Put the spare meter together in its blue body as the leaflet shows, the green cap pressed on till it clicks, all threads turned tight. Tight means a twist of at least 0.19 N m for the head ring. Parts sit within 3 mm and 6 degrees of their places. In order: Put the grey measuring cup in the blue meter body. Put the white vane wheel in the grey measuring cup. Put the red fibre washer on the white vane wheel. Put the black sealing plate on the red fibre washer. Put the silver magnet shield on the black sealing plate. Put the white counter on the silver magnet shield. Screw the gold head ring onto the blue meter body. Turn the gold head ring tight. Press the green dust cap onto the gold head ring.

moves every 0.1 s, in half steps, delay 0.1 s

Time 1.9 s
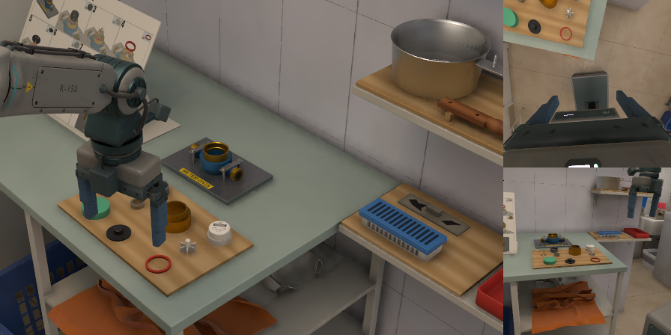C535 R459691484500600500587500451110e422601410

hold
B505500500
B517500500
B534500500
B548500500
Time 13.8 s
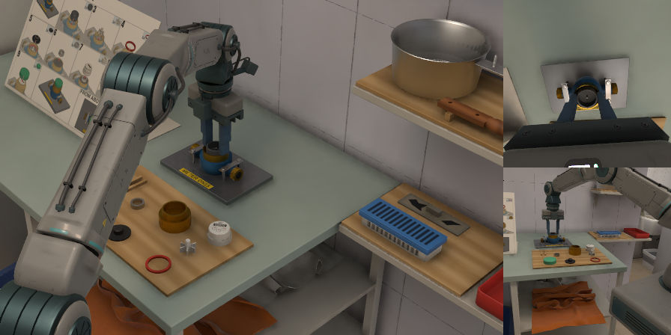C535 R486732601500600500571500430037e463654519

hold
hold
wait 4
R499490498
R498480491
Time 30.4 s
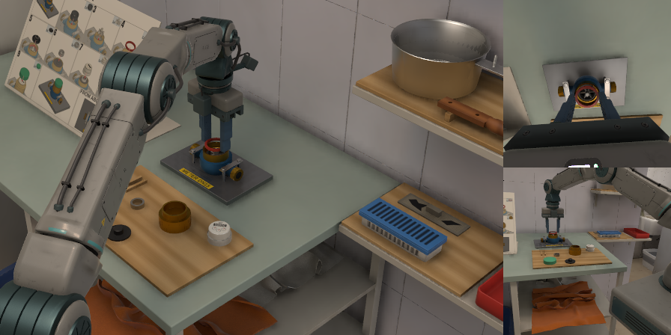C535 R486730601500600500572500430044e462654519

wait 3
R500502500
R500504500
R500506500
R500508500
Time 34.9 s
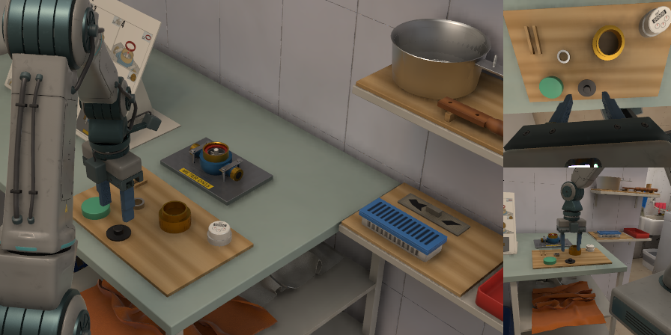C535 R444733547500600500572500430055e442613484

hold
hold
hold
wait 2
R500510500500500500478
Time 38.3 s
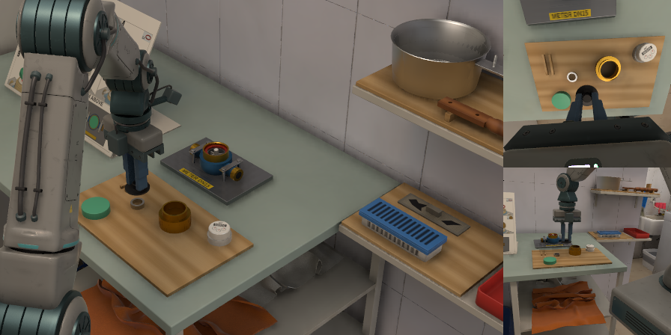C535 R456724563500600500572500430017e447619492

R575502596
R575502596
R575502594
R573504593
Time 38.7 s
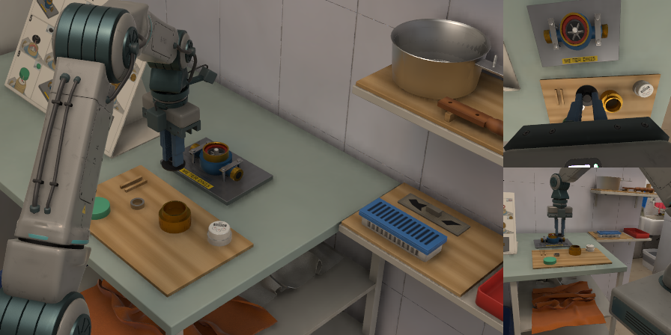C535 R471725582500600499572500430017e455632505

R569508586
R559510575
R542514552
R526514534
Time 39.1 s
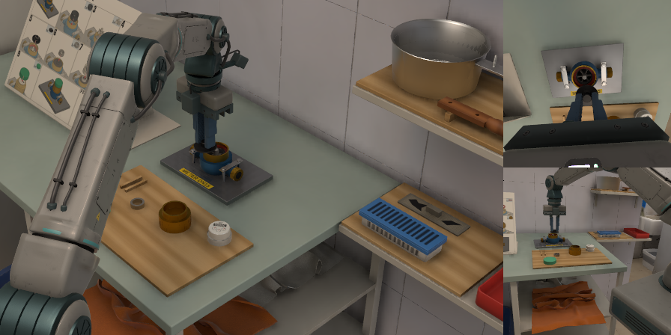C535 R484726598500600499571500430017e461649516

R511510515
R504506507
hold
hold
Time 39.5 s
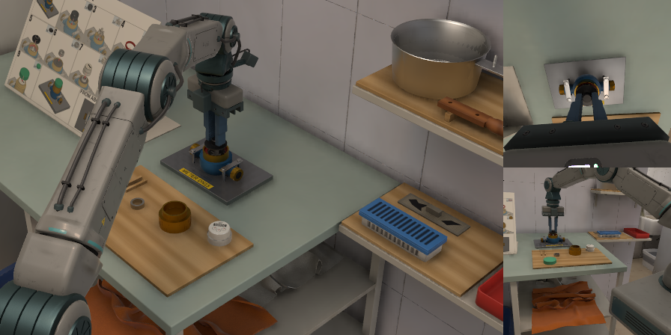C535 R486728601500600500572500430017e462652518

hold
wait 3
R500502500
R500506498
R500510498
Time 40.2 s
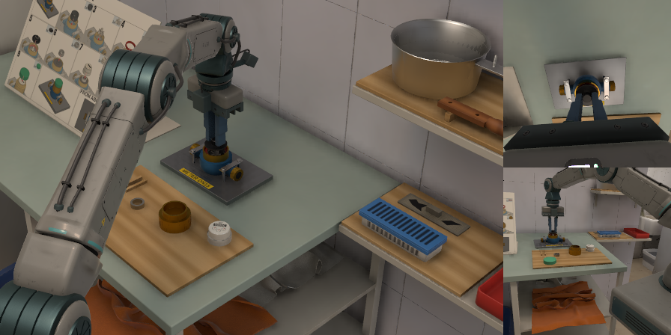C535 R486728601500600500572500430017e462652518

R500512500
R500512500
R500512500
R500508500
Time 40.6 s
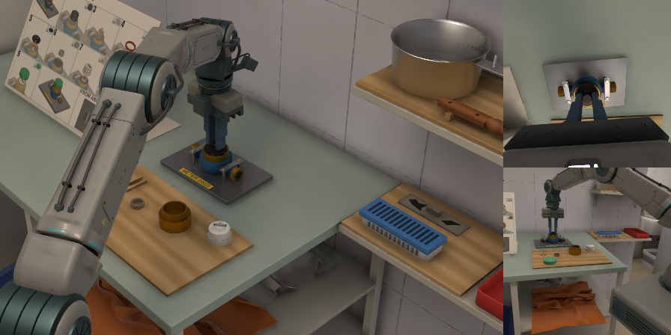C535 R486731601500600500571500430017e462653518

R500506500
R500506500
hold
hold
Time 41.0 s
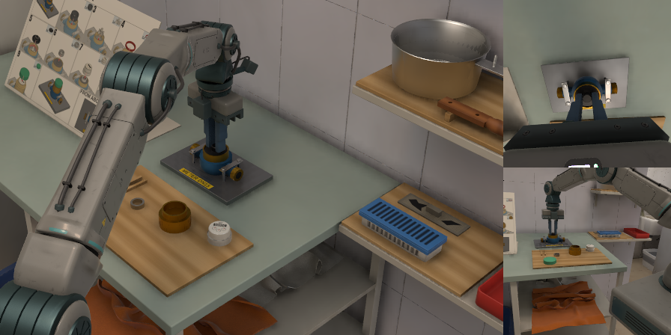C535 R486732601500600500571500430017e462653519

R500504500500500500525
hold
hold
hold
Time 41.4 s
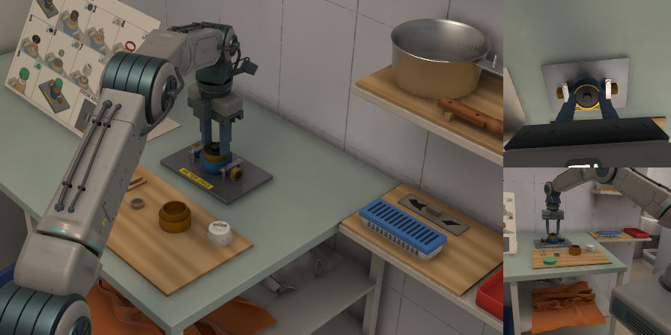C535 R486732601500600500571500430042e463653519

R500496498
R500488498
R497476497
R483468485
R464466470
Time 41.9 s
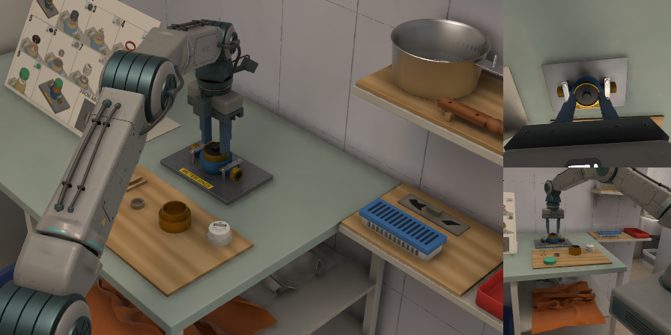C535 R486729600500600500571500430042e462650517

R443472450
R428482436
R418492425
R415498422
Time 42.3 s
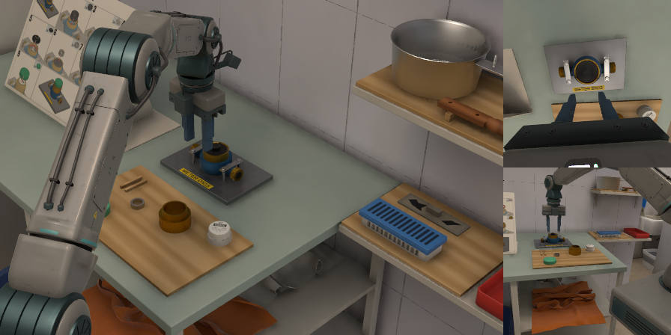C535 R474725590500600501572500430042e454635508

R413504420
R416510425
R424522433
R440534445
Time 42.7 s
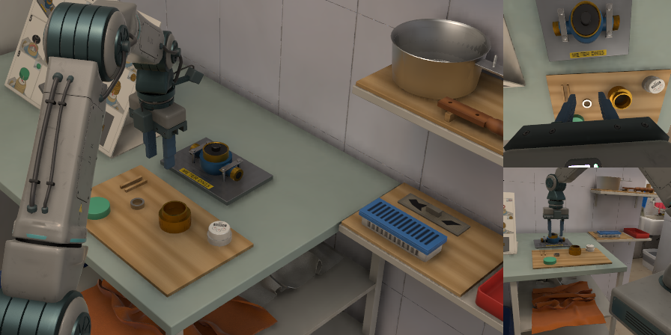C535 R457726575500600501572500430042e446623498

R463538466
R482530483
R495520495
R498510500
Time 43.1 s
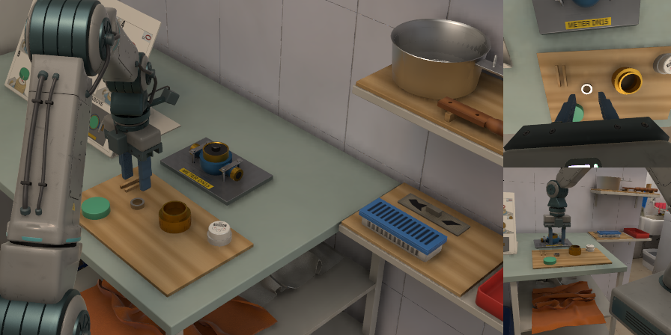C535 R450733569500600500571500430042e444623498

hold
hold
hold
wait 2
R502510500
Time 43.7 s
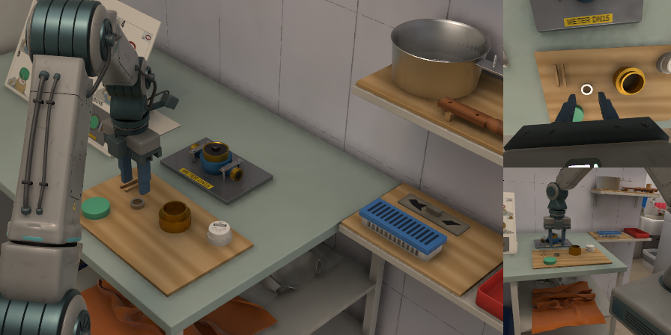C535 R450734569500600500571500430042e444623498

R500522500
R500536500
R500542500
R500538500
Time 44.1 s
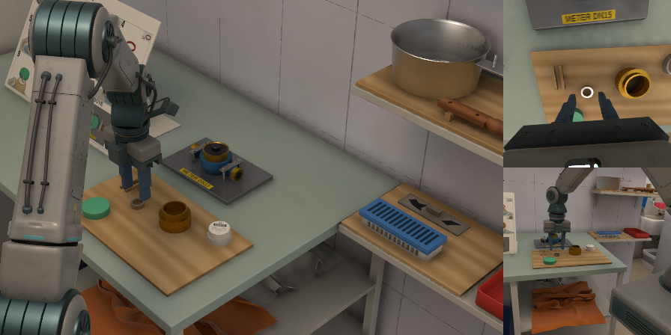C535 R450740569500600500571500430042e445626501

R500528500
R500516500
R500508500
R500504500
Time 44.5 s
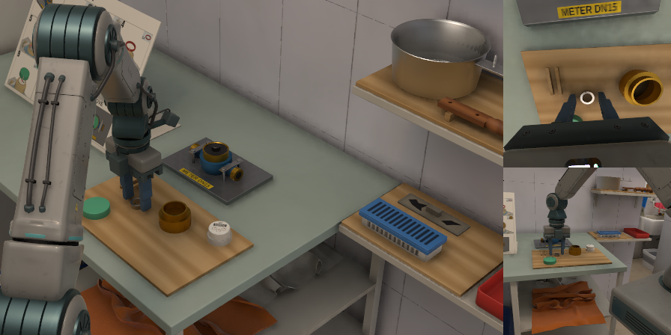C535 R450744569500600500571500430042e445628503

hold
hold
hold
R500500498500500500479
hold
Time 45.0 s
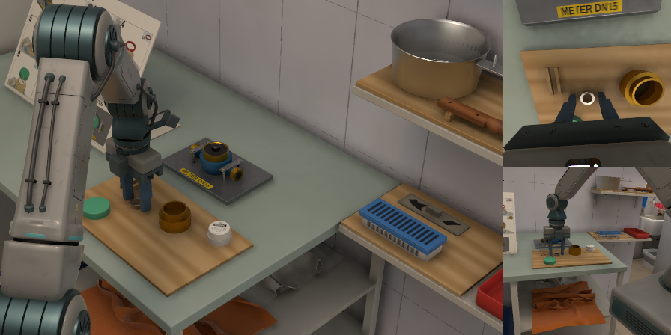C535 R450744569500600500571500430033e445628503

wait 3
R500498500500500500494
hold
hold
R500500500
hold
R500490500
R500478500
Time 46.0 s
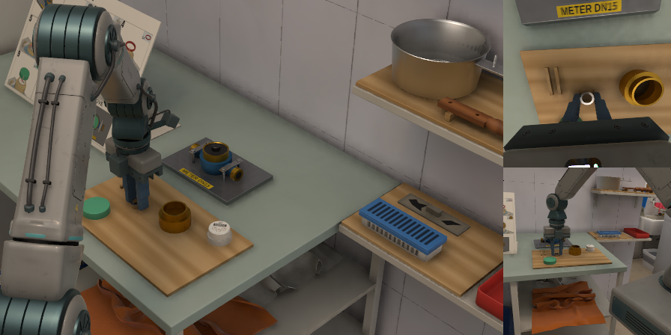C535 R450744569500600500571500430026e445627503

R502458500
R505442503
R517428515
R532424529
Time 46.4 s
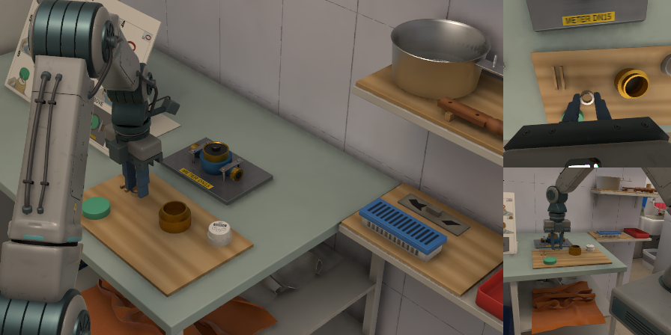C535 R451733570500600500572500430026e445624499

R552438546
R567458561
R577482569
R583496571
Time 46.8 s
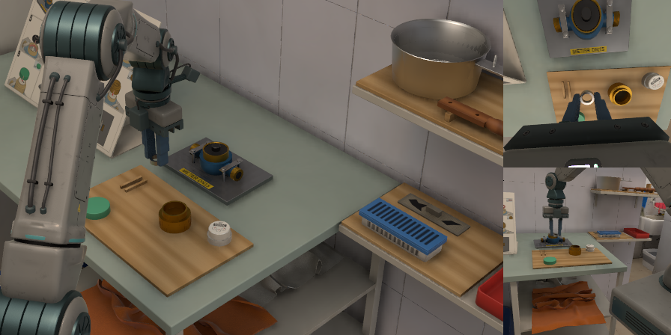C535 R463723581500600500572500430026e450628503

R583502571500500500500
R581504570
R574508566
R564512558
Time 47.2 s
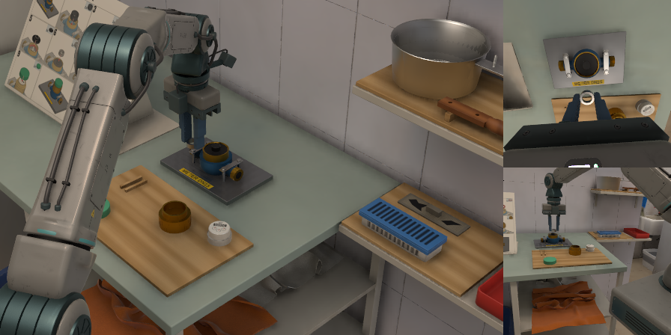C535 R479724595500600499571500430026e458642513

R545514541
R529514524
R514510512
R505506505
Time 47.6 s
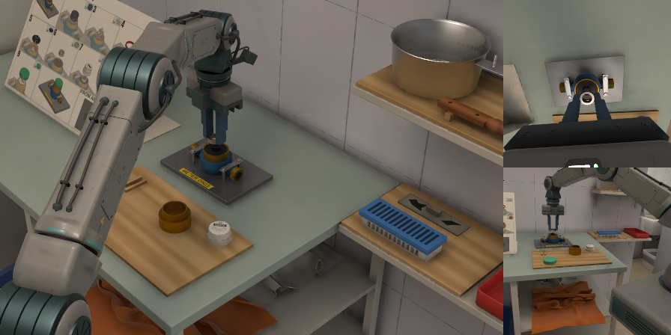C535 R486727601500600500571500430026e462652518

hold
hold
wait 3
R500502500
R500504500
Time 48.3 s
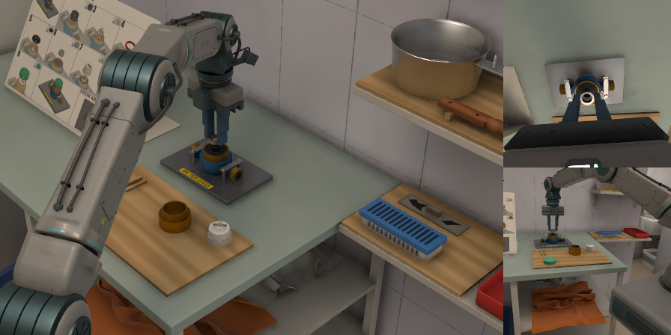C535 R486727601500600500572500430026e462652518

R498508500
R498510500
R500512500
R500512498
